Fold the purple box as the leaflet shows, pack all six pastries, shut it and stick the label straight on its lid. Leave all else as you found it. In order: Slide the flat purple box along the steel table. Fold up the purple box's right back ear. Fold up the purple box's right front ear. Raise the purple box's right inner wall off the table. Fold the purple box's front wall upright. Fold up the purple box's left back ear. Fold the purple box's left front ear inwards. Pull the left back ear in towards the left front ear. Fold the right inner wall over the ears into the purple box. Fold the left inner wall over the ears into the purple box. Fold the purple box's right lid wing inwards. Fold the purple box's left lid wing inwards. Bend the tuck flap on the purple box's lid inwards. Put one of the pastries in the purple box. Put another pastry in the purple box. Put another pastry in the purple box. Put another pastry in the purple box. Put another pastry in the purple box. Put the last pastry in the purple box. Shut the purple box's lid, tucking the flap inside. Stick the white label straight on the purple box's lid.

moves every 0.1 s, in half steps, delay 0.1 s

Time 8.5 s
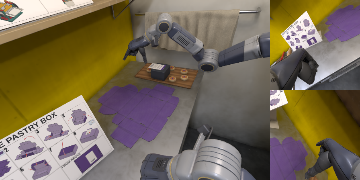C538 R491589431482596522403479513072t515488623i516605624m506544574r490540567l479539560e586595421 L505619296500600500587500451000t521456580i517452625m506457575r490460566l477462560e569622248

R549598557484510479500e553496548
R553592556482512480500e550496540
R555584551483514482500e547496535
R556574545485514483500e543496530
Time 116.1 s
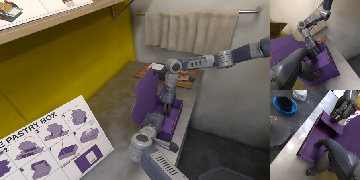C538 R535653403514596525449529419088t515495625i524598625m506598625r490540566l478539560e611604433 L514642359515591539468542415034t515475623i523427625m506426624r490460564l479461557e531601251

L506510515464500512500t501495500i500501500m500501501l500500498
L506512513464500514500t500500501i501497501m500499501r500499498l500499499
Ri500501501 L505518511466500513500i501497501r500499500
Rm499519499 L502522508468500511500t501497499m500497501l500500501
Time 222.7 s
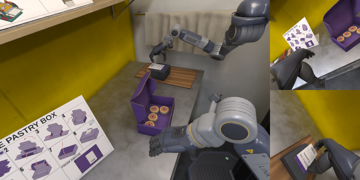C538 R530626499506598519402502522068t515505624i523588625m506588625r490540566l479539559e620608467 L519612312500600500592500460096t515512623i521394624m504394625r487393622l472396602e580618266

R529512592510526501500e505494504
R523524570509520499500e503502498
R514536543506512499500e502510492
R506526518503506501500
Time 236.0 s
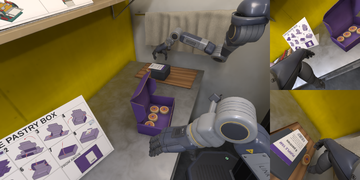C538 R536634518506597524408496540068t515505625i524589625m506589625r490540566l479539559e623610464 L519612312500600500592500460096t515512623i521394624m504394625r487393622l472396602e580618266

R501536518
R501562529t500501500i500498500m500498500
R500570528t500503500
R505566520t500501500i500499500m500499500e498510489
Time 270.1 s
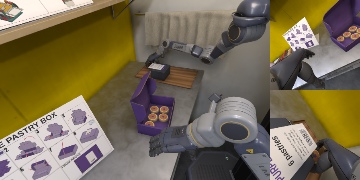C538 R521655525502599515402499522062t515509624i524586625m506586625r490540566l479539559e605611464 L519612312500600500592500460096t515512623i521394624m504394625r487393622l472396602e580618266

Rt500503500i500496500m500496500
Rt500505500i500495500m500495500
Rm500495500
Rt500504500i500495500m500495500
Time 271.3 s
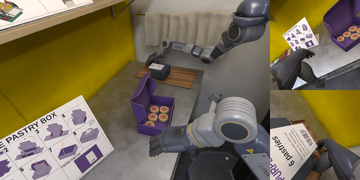C538 R521655525502599515402499522049t515515624i524578626m506579625r490540564l479539557e605611464 L519612312500600500592500460096t515512623i521394624m504394625r487393622l472396602e580618266

hold
Rr500500497l500501498
hold
hold
Rt501505500r500501499l500501499
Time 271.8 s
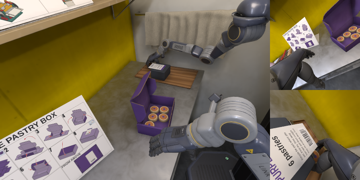C538 R521655525502599515402499522047t515515624i524576625m506578625r490540560l479540554e605611464 L519612312500600500592500460096t515512623i521394624m504394625r487393622l472396602e580618266

hold
hold
Rt500506500i499497500m500496499r500501499
hold
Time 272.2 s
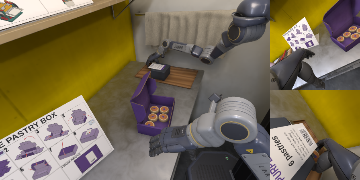C538 R521655525502599515402499522046t516516624i524576625m506577625r490541559l478541554e605611464 L519612312500600500592500460096t515512623i521394624m504394625r487393622l472396602e580618266

hold
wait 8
Rt500506499i500496500
hold
hold
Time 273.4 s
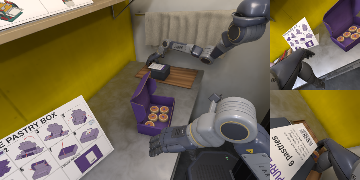C538 R521655525502599515402499522044t516516625i523576625m506576625r490542559l478541554e605611464 L519612312500600500592500460096t515512623i521394624m504394625r487393622l472396602e580618266

hold
hold
hold
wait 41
R502494499
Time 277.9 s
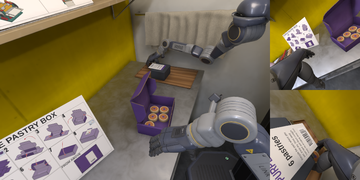C538 R521655525502599515402499522043t515517624i524575625m506576625r490542559l478541554e605611464 L519612312500600500592500460096t515512623i521394624m504394625r487393622l472396602e580618266

R503468501
R501440502e504480519
R500420500
R502412496
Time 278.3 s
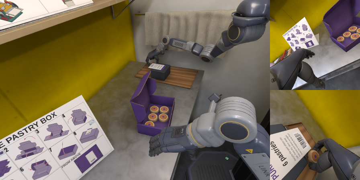C538 R521647526502599515402499522043t515517624i524575625m506576625r490542559l478541554e605609466 L519612312500600500592500460096t515512623i521394624m504394625r487393622l472396602e580618266

R506404487500498500500
R509406469500496500500
R518440436497492499500
R526478407493488497500e529522483
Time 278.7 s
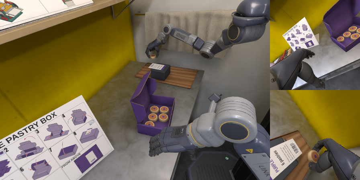C538 R522629522502599516402498520043t515517624i524575625m506576625r490542559l478541554e606605470 L519612312500600500592500460096t515512623i521394624m504394625r487393622l472396602e580618266

R528498395493486497500e533532473
R529502392495484496500
R529504392495484496500
R528504390493484497500
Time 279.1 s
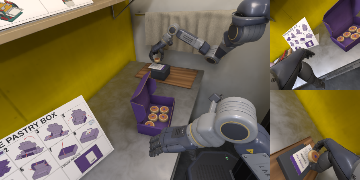C538 R528627498502599513400501509043t515517624i524575625m506576625r490542559l478541554e613612464 L519612312500600500592500460096t515512623i521394624m504394625r487393622l472396602e580618266

R528506390493484497500
R529504392493484497500e517528462
R528504390492484495500e515526463
R529504392493484497500e510528459
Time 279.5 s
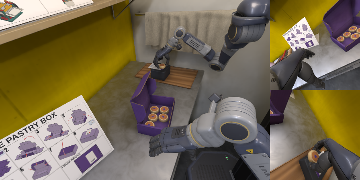C538 R534627474503600509400504497043t515517624i524575625m506576625r490542559l478541554e617619455 L519612312500600500592500460096t515512623i521394624m504394625r487393622l472396602e580618266

R529504392493484497500e507528454
R528504390493484497500e505526453
R528504390493484497500e502524450
R527504393493484497500e500524446
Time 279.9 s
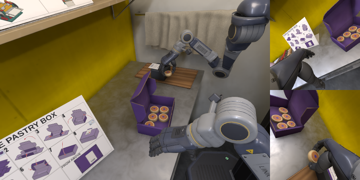C538 R539628453504600506401505486043t515517624i524575625m506576625r490542559l478541554e619626445 L519612312500600500592500460096t515512623i521394624m504394625r487393622l472396602e580618266

R524504392493484497500e498522445
R518504394495484496500
R504504393496480498500
R487506393497476499500
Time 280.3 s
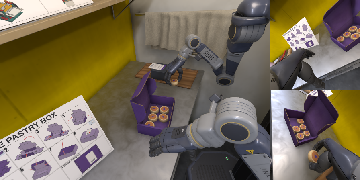C538 R544629429506600503404507474043t515517624i524575625m506576625r490542559l478541554e619631432 L519612312500600500592500460096t515512623i521394624m504394625r487393622l472396602e580618266

R475508396497474499500
R467508398498472501500
R459506401496474505500e446486539
R454506404492478510500e446486527
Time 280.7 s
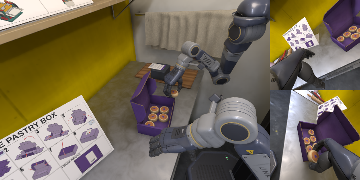C538 R538631403506600503412507453043t515517624i524575625m506576625r490542559l478541554e612630435 L519612312500600500592500460096t515512623i521394624m504394625r487393622l472396602e580618266

R449504407489480516500
R444504410486482520500
R441508414486484520500
R446518421485484518500
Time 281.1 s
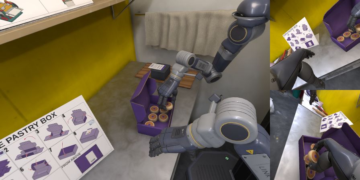C538 R527633385497600497419495442043t515517624i524575625m506576625r490542559l478541554e601628438 L519612312500600500592500460096t515512623i521394624m504394625r487393622l472396602e580618266

R461542446489490513500
R479564473493496509500e535516472
R490566492e545516473
R498556501
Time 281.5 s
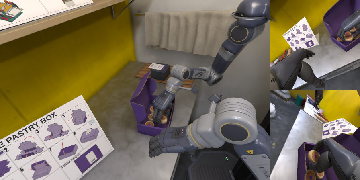C538 R518642371488599489425484436043t515517624i524575625m506576625r490542559l478541554e600629434 L519612311500600500592500460096t515512623i521394624m504394625r487393622l472396602e580618266

R501546502
R501540502t501504500i500498500
R501526502t500501500i500499500m500499500
R501512502t500499500i500501500m500501500
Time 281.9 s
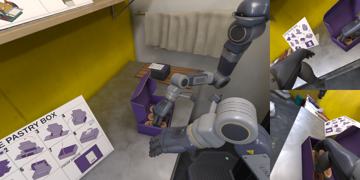C538 R518654371487599489425483436043t515517624i524575626m506576625r490542559l478541554e608632428 L519612311500600500592500460096t515512623i521394624m504394625r487393622l472396602e580618266

Rt500498500i500502500m500502500
Rt500497500i500504500m500504500
Rt500495500i500505500m500505500
Rt500491500i500509500m500508500r500499503l500499502
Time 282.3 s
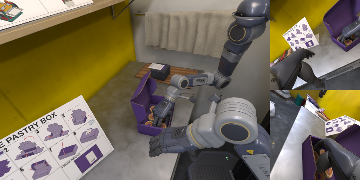C538 R518655371488599489425483436048t515515624i524578626m506578625r490542559l478541554e609632427 L519612311500600500592500460096t515512623i521394624m504394625r487393622l472396602e580618266

Rt500490500r500499505l500499504
Rt500492500
R504498502t501495499r500500504l501499504
R503500505
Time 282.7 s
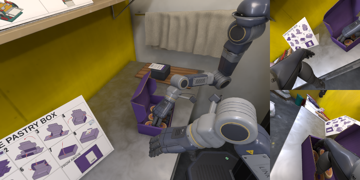C538 R518655371487599489425483436065t515505624i524585626m507585625r490541563l478540557e609632427 L519612311500600500592500460096t515512623i521394624m504394625r487393622l472396602e580618266

Rt501499500
Rr500500501
Rt500502501
Rt500503500
Rt500504500
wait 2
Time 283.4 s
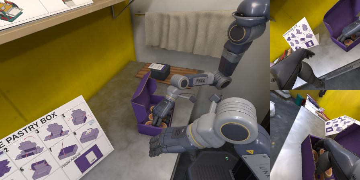C538 R518655372487599489425483436064t515507624i524586626m507585625r490541566l479539559e609632427 L519612311500600500592500460096t515512623i521394624m504394625r487393622l472396602e580618266

R503498501
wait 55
R503496501
R503488501
R503470501
R503450501t500497500i500503500m500503500
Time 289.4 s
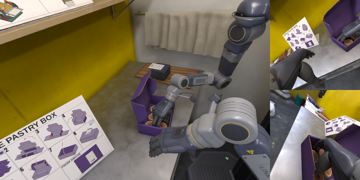C538 R518654372487599489425483436063t515508624i524586626m507585625r490541566l479539559e609632428 L519612311500600500592500460096t515512623i521394624m504394625r487393622l472396602e580618266

R504426502
R506412510500498500500t500496500i500504500m500504500
R523426538502496499500t500494500i500506500m500506500e475482540
R541452569502494496500 L503498505501502502500
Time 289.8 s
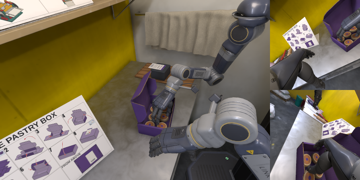C538 R518639373487599489425483436068t515505624i524589626m507588625r490541566l479539559e599629435 L519612311500600500592500460096t515512623i521394624m504394625r487393622l472396602e580618266

R553476585504494495500 L509492530505506509500
R557490592504492495500 L514486559509512515500
R556494594506492494500 L516480581512518521500
R554496594506490494500e545500506 L517478595515520526500
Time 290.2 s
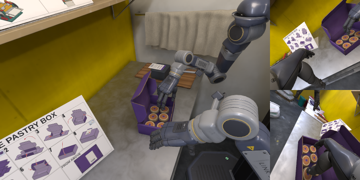C538 R529632390490599491428487432078t515500624i524593626m507593625r490541566l479539559e609629437 L520611318494600504590507456096t515512623i521394624m504394625r487393622l472396602e581620268

R542496598502484496500e534490526 L518480596518520526500
R530494605499476498500 L518480596518520526500
R519492610496470500500 L513480599516518527500e516522539
R507490610493466504500 L503484603516514527500e513520541
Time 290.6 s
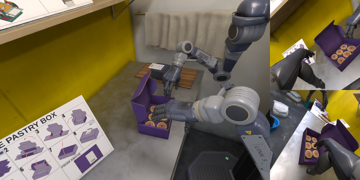C538 R538630411493599492437489423078t515500624i524593626m507593625r490541566l479539559e616628441 L522606340477596518578530445096t515512623i521394624m504394625r487393622l472396602e583626277

R490490604493466504500 L489490602518504526500e510520548
R471492592495468503500 L478494599519492524500e504516549
R437500563497478502500 L471498599516486523500e493510546
R413508533498488501500 L465502598516484523500e479504543
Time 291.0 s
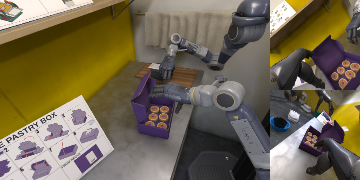C538 R537628432493599486456484412078t515500624i524593626m507593625r490541566l479539559e613618458 L520604360461587530569549446096t515512623i521394624m504394625r487393622l472396602e584629287

R416510515500494500500 L454504590515486521500
R434506507501496502500 L444504582514490520500
R466504502 L442506563511494514500
L445508540507498508500
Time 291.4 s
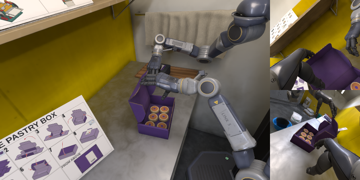C538 R518630440494598483465482408078t515500624i524593626m507593625r490541566l479539559e598609465 L509604384443575534564566460096t515512623i521394624m504394625r487393622l472396602e576628295

L465504516m501500500
L488500503
L498500497
R501498497
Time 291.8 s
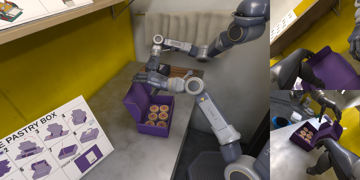C538 R517630440494598483465482408078t515500624i524593626m507593625r490541566l479539559e597609465 L501605390441572536562569463096t515512623i521394624m504393625r487393622l472396602e570626297

hold
Lm500501500
R502500496
R501500495 L501500495
hold
